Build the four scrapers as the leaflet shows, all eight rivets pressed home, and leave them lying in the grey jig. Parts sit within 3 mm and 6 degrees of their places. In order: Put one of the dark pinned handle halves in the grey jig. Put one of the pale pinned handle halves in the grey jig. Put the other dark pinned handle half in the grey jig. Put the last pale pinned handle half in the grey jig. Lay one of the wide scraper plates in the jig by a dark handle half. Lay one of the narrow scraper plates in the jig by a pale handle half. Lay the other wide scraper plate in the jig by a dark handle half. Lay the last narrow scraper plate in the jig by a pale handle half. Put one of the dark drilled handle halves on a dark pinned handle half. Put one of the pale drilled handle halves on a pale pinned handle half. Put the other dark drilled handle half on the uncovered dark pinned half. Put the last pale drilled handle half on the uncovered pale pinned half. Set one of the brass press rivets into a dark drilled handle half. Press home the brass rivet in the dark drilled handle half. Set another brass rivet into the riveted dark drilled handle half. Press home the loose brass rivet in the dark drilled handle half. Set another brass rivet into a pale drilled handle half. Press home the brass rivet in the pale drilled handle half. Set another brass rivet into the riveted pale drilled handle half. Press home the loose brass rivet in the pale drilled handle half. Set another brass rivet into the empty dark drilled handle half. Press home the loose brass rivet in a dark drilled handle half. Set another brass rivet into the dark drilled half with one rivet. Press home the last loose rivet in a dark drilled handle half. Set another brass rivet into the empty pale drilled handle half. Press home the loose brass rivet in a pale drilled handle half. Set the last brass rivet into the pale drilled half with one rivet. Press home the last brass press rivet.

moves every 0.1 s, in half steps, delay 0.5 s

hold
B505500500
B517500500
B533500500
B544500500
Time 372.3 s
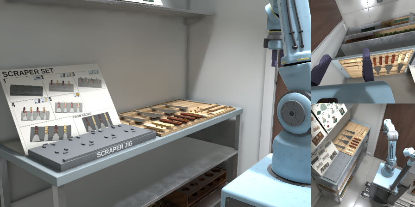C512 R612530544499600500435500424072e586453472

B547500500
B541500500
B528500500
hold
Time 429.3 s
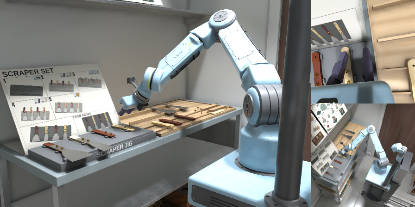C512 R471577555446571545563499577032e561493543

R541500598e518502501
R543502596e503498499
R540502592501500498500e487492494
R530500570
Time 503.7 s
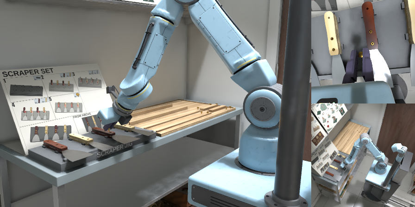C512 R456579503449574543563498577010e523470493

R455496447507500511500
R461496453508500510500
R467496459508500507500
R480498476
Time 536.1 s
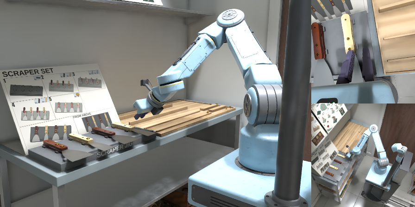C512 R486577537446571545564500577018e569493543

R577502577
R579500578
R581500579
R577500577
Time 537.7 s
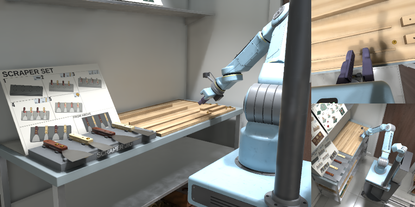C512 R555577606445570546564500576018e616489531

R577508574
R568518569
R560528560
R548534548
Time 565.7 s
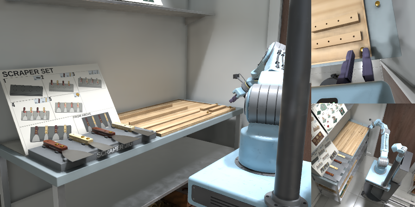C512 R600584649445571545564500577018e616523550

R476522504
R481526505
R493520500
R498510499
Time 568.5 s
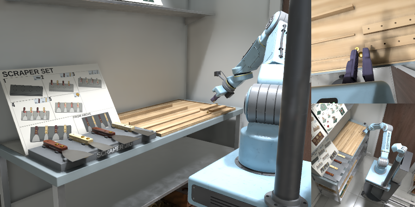C512 R567578622446570546565500576010e613494536

R417500421
R418500423
R417500421
R417500424
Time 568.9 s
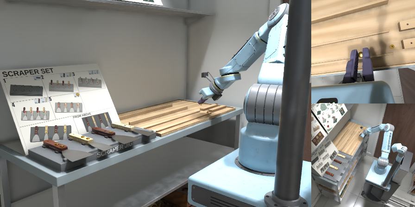C512 R549578605446571546564500576010e613489532

R417500424
R417498421
R418498420
R417500421
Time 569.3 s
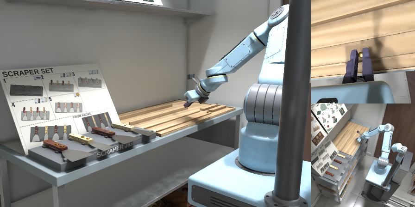C512 R531578587446571546564500577010e614490533

R418502423
R417500421e410504518
R418500420
R419500421
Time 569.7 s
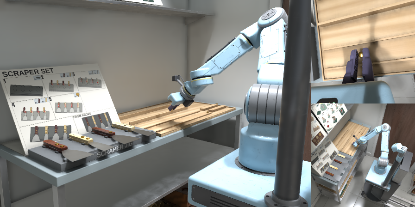C512 R513578570446571546564500577010e605492538

R418500423e393502499
R418500423e392506493
R418502420e390506485
R419500421e393506475
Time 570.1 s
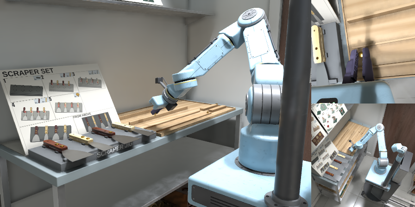C512 R495578553446571546564500577010e586492543

R420500424e397508470
R432508435e411514474
R447516449e426520479
R471514471
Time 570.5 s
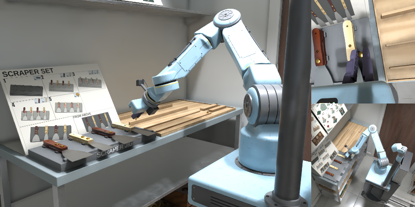C512 R477578536446571546564500577010e562493542

hold
hold
hold
R485506510
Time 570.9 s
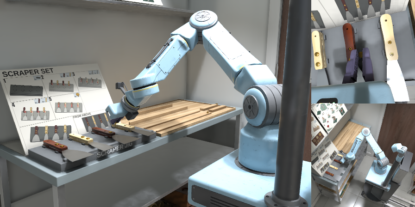C512 R460578519446571546564500577010e540495537

R475510518
R482510515
R495506504
R500504500
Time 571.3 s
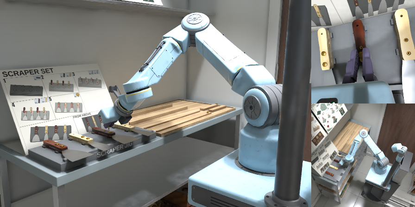C512 R457580516446571546564500577010e534497535

R500506500
R500506500
R500506500
hold
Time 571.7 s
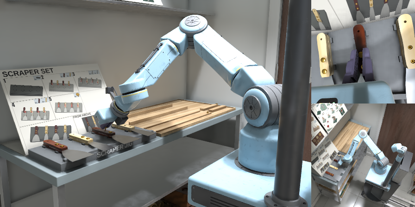C512 R453582518446571546564500577010e533499535

hold
R500500500
hold
R500500500500500500511
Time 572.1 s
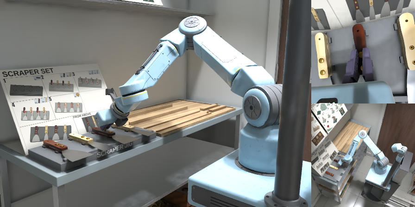C512 R453583518446571546564500577010e532499536

hold
hold
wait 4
R502500504
R504498505
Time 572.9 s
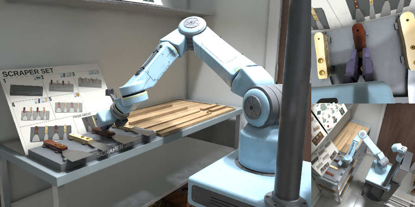C512 R453583518446571546564500577011e532500536

R504490505
R500484500
R493490489e495498497
R486500480
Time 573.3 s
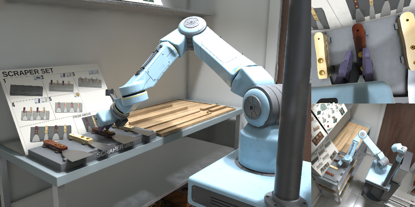C512 R453583518446571546564500577021e532500536

R488512486
R495520497
R498518503
R497520505
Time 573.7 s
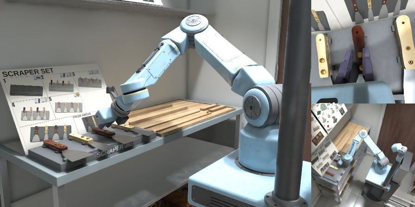C512 R453581519446570546564500577021e534498536

R497526505
R494530506
hold
hold
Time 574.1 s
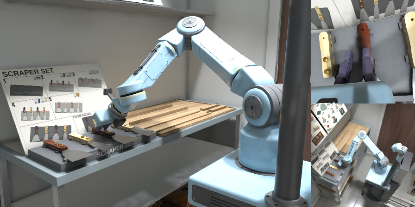C512 R452583516445570546564500577021e530500535

R498510503
R505492503495500497497e516494505
R522476522497504498500e538482511
R541464548500506500500e560470513
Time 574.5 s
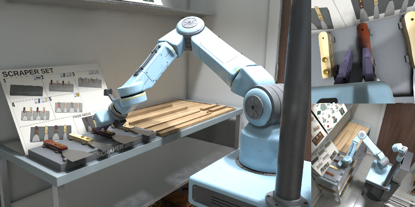C512 R452583516445569547564500577021e529500535

R557476567502510501500e573474518
R570490582502514501500e579484524
R574500587502514501500e581492525
R574500589502514501500e581494521
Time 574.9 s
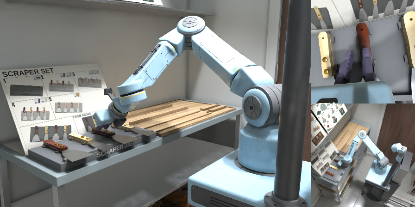C512 R452582517446571545565500576018e531499535

R574500587502516501500e578494517
R574500589502516501500e579496513
R574500587502514501500e578498510
R574500587502514501500e577500507
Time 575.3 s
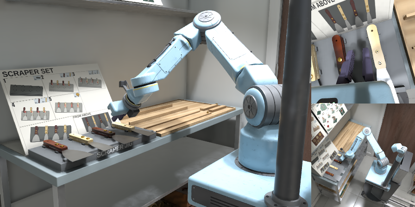C512 R466577533450570551571500571018e546494539

R574500587503514499500e572502504
R575502588503514499500e571504503
R574502587502514501500e567506501
R575500588502516501500e564506499
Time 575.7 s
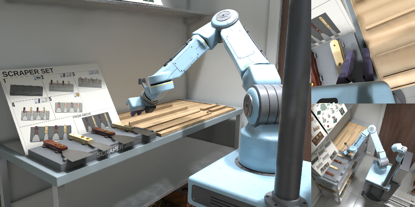C512 R482578552455569557578500562018e564493543

R574500587502516501500e558508497
R573500584502514501500e553508497
R575502585502514501500e549510497
R575500588502514501500e546512497
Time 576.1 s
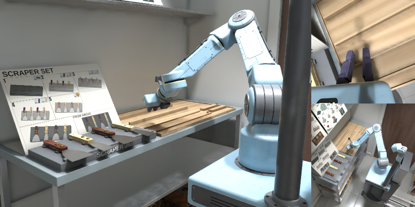C512 R498578571462568562585499553018e580493544

R574500587502514501500e540514499
R574500587503516499500e535516500
R575500585503516499500
R575500585502514501500
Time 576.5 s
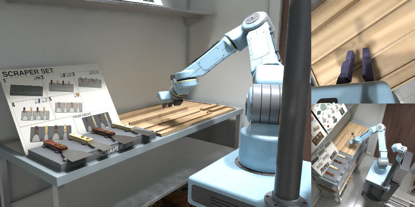C512 R515578590468567567590499543018e593495544

R575500585502514501500e523520505
R575502585502514501500e519524507
R575502585502514501500e514524508
R573500584503514499500e505524510
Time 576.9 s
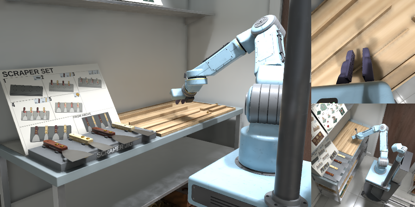C512 R531577609476566571594499533018e602498543

R573500584503514499500e501526514
R575500585502514501500e497530517
R575500585502516501500e496536519
R573502584502514501500e491542523
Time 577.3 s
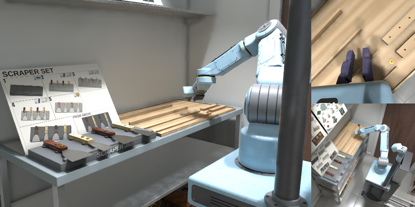C512 R547578628483565574597500523018e607502544

R571506580502512501500e490550524
R569512579503512499500e489562526
R561524570501510498500e491574527
R553534560500506500500
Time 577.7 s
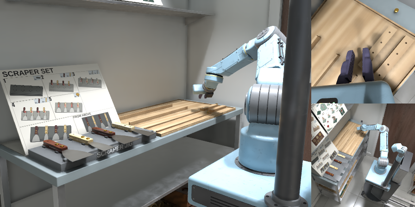C512 R564577647491564576599500512018e608508547

R541538548
R531536538
R516524519
R503508507
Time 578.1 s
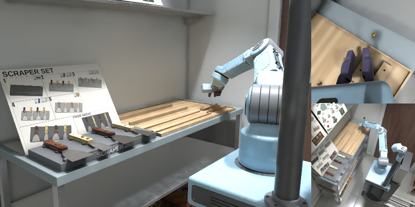C512 R579579665499563577600500502018e606519552

hold
hold
R497514512
R494524522
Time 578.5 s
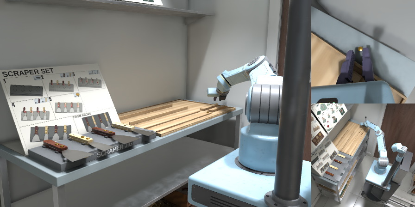C512 R588587675500563577600500500018e603536557

R492528516
R497518505
R500510500
R497506501
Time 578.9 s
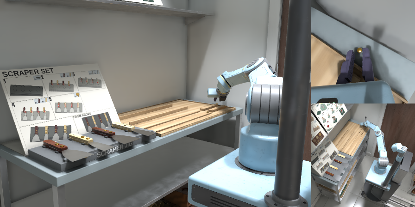C512 R588587675500563578600500500018e602537557

hold
hold
R500500500500500500482
hold
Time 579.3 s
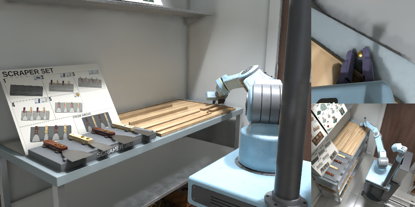C512 R586592678500563577600500500018e597545559

hold
hold
hold
hold
R498496499
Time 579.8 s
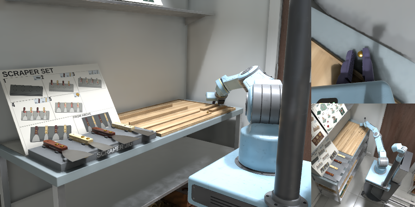C512 R586592678499563577600500500018e597545559

R495472492
R489446484
R476436467500498500500
R463442452500496500500e531408476
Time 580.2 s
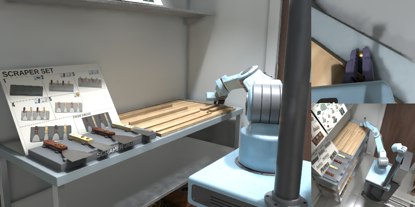C512 R586592678500563577600500500010e597545559

R454458437500492500500e529408471
R447482426500488500500e522418471
R439496416500486500500e519426469
R433502410499484502500e519440469
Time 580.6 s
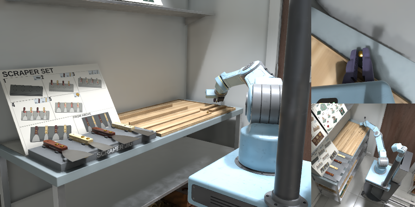C512 R585586677500563578600500500010e599539558

R429500408499484502500e521454473
R430500406499484502500e522464476
R431500409500484500500e520472479
R429500408500482500500e516478482
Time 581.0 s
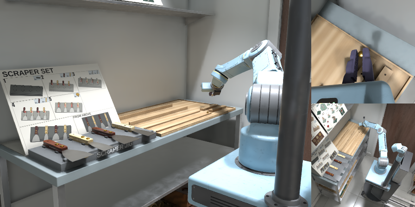C512 R575577663495563578600500506010e605518552

R431498409500482500500e511482486
R429500408499484502500e507484488
R431500409499484502500e500486493
R431500409500482500500e494486494
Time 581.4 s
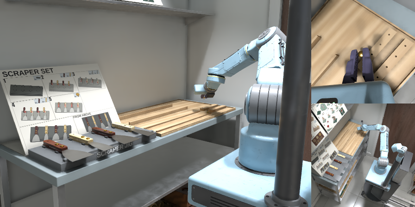C512 R561578643486563577598500518010e610507546

R429498408500482500500e489488498
R430500406500484500500e484490500
R432500407500484500500e477490503
R431500409500484500500e474490505
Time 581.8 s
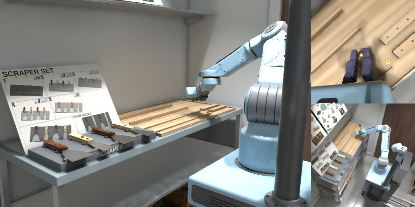C512 R546578622476563574595500530010e612503543

R431500409500484500500e467492508
R432500407500484500500e460492508
R432500407500484500500e453490509
R432500407498484499500e447492510
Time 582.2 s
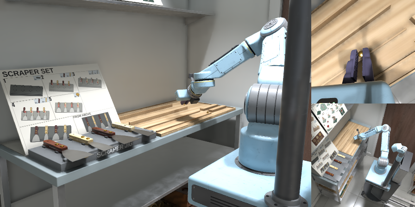C512 R531578602467563570591500542010e610500542

R432500407498484499500e440494510
R433500406500482500500e434494509
R432500407500482500500e428496508
R432500407500484500500e421498506
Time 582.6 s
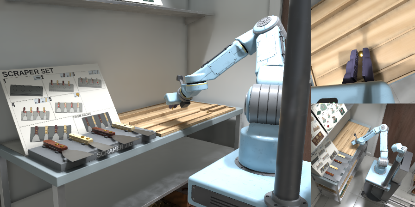C512 R516578581458563566585500553010e603498543

R433500406500484500500e415498502
R433500406500484500500e412498498
R438504413499486502500e413504497
R449512429500490500500e422510497
